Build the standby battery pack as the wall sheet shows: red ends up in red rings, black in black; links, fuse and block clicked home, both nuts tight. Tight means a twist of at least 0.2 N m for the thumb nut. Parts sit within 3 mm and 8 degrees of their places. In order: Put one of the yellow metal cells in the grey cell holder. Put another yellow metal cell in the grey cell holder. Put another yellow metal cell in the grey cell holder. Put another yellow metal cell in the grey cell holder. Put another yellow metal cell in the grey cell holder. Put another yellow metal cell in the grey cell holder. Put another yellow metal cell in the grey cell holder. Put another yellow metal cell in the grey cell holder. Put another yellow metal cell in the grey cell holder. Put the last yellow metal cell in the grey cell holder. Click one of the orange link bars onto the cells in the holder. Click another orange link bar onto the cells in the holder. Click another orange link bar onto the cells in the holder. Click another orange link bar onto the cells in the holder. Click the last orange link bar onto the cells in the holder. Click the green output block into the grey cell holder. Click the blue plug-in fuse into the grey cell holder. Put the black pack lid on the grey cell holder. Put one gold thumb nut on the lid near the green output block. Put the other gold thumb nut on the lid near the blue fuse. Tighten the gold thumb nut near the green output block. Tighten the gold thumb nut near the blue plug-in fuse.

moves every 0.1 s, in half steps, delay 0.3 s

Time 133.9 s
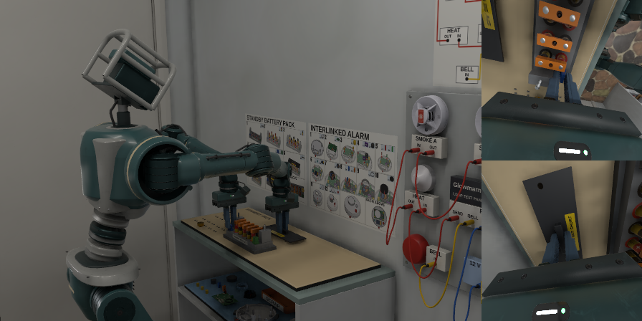C511 R534656718500600499413500450011e511578650 L486651718500600501413500451011e433577768

L500478500
L501464498
L498456499500498500500
R498492499 L491458511500488500500
R497482498 L479470525500474500520
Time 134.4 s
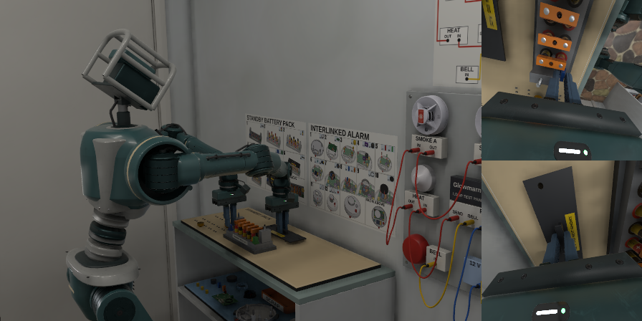C511 R534656718500600499413500450011e511578650 L486649718499600501413500451011e433576768

R491462496 L465482544500456500500e449482527
R482446491e514452483 L453490558500442500500
R465430480 L442500572500430500500
R449422472 L435510579499424502500
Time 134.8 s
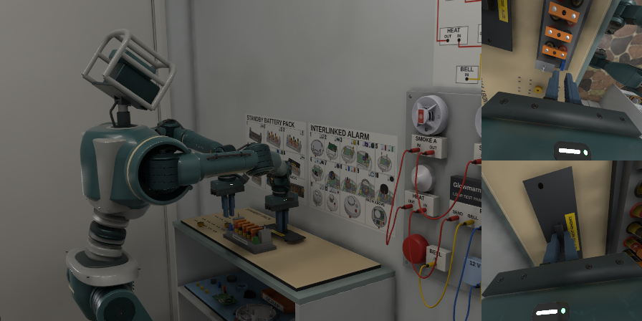C511 R533654717500600499414500450011e511577650 L484641720500600501418500443016e430572770

R431430463 L432522580497422501500
R421444456 L437526576499426502500
R421464456 L445532567500434500500
R429480459 L454536556500444500500
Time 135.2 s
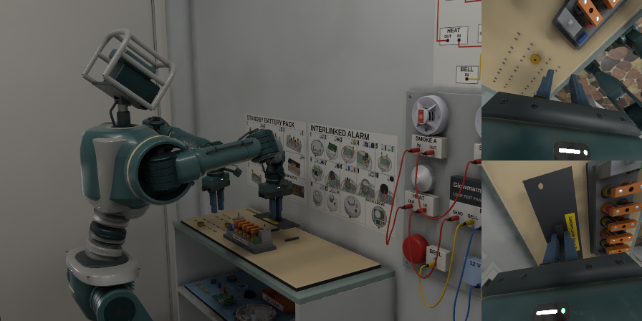C511 R528643715500600500413500450011e515565643 L474640732500600501447501415031e413570777

R442496468 L465538544500456500500
R456506476e499484490 L475536531501468503500
R472510484 L484530518501482503500
R484510492 L491520511500490500500
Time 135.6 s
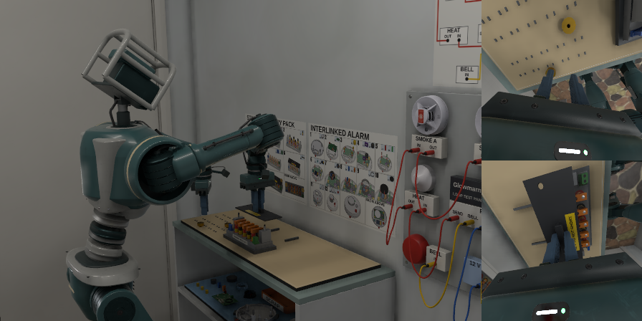C511 R511632705500600500413500450011e517555635 L461647748499600500499500400031e395574780

R493508496 L497510505
hold
hold
hold
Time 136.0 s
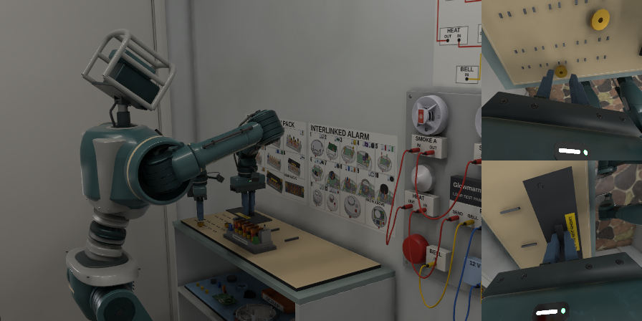C511 R505634702500600499413500450011e517552633 L457652752498600500515500401031e391576780

hold
R502502501 L501508498502500501500
R502506501 L499516497
R502508501 L498522499
R499506502 L498522499
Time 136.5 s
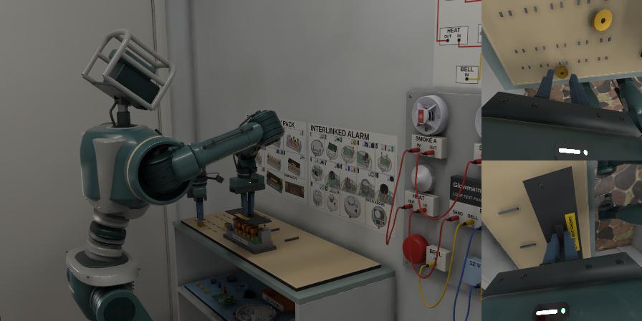C511 R504634701500600499413500450011e517553633 L457653752499600500516500401031e391577780

R499506502 L500520500
R500506500 L500516500
R500508500 L500510500
R500506500
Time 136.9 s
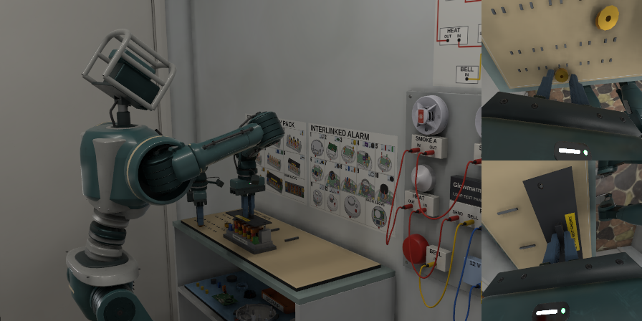C511 R504636702500600499413500450011e518554634 L456657752498600501516501401031e392578780

R500504500
hold
hold
R500500500
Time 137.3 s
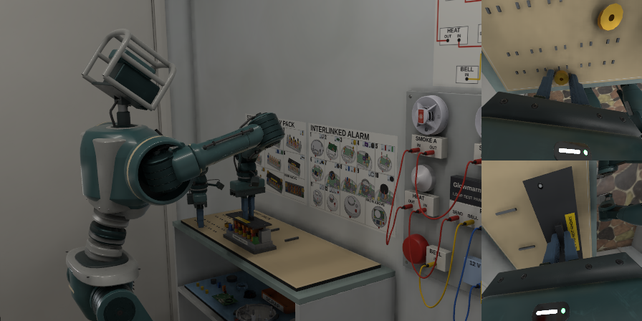C511 R504637702500600499413500450011e518554634 L457659752498600501516501401031e392579779

hold
R500508500
R500514500
R500514500
R500510500
R500508500
R500504500500500500511 L500500500500500500469
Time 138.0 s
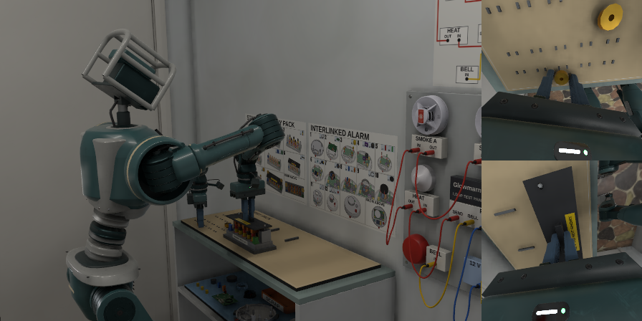C511 R504639702500600499413500450011e518555635 L457659752498600501516501401031e392579779

hold
R500500500
hold
R500500500 L500498500
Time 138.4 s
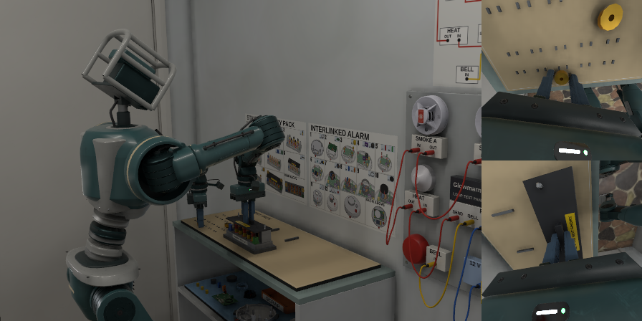C511 R504641702500600499413500450015e518556635 L457659752498600501516501401028e392579779

R500490500 L500490500
R502478497 L501478498500498500500
R511464483504500500500 L510460488500492500500e509482501
R522454466508500498500 L522444474500482500500e523476501
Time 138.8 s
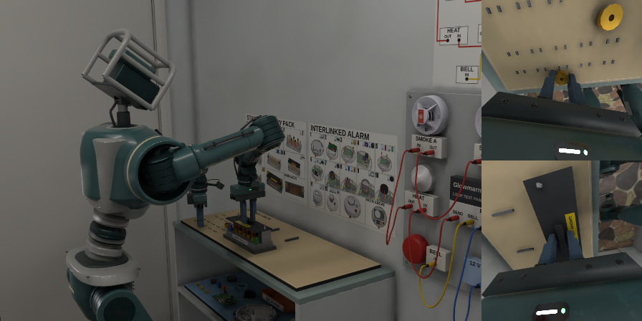C511 R504641702500600499413500450022e518556635 L457659752498600501516501401024e392579779

R538450441514500497500 L539434454500470500500
R550452418517500496500 L553432436500460500500
R560464403518500497500e516480358 L564438422500450500500
R564472396519500496500 L572448413500446500500
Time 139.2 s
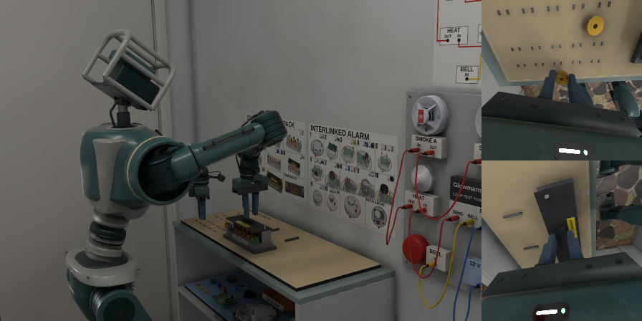C511 R506634698500600502413501450022e519552629 L459652750499600501522501403024e394576780

R565480395521500497500 L575458410498442499500
R567486393521500497500 L576466408498440499500
R567496393519500496500 L577472409500440500500e606482450
R563502398519500496500 L578478408500440500500e607484438
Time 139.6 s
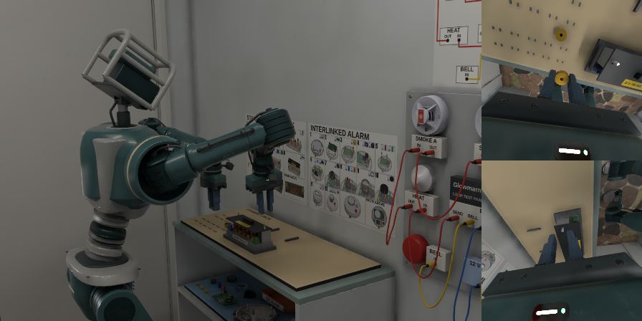C511 R519625677503598518414512451022e522548601 L473638733498600501557502418024e411571777

R556508410517500496500 L578484408500440500500e599488431
R546512420514500497500 L578490408498440499500e591494425
R537516438511500498500 L576496411498440499500
R529518455508502498500 L574500415499442497500
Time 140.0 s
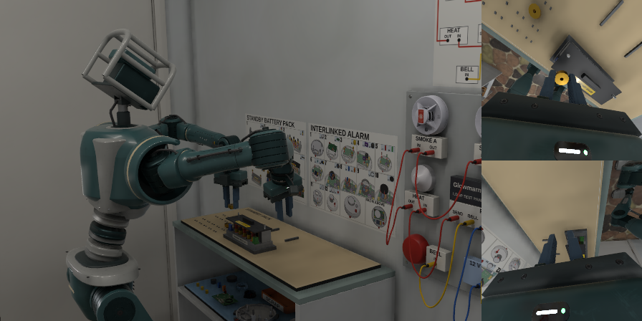C511 R533625655506594532414521453022e517556569 L490633714498600502586503450024e434568767

R518518471506502499500 L566506424501448498500
R511512483503500499500 L556512436501456498500
R504508493 L543516452498464499500
L533518464498472499500
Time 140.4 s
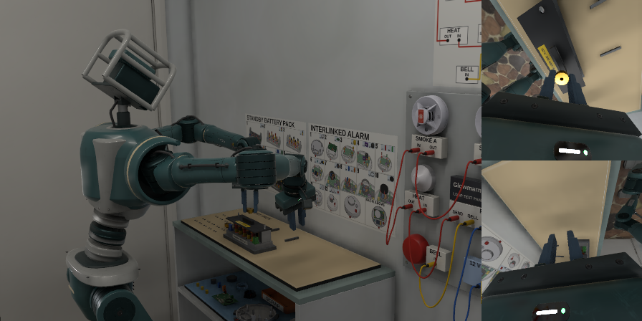C511 R540628644507591540414526455022e509565554 L505632696498600502599502490024e452568750

R500500500500500500500 L522516476501482498500
L513514487501490498500
L506508494
R499500502
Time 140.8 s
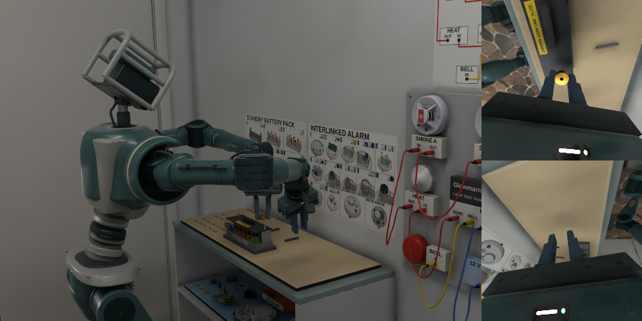C511 R540630642507591541415526455022e508566552 L514635686498600501599502514024e460570738

hold
hold
hold
L499500502
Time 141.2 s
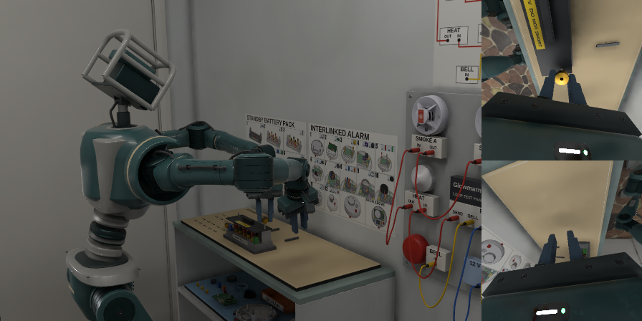C511 R540629642507591541415527455022e508566552 L515637685499600502599501517024e462571735

L498502503
L498506503
L498508503
L501508503
L502508501
L500510500
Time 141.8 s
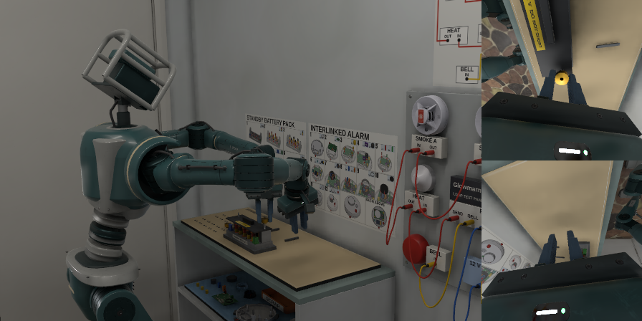C511 R540630642507591541415527455022e508566552 L515637686499600502599501516024e461571736

L500512500
L500514500
L500512500
hold
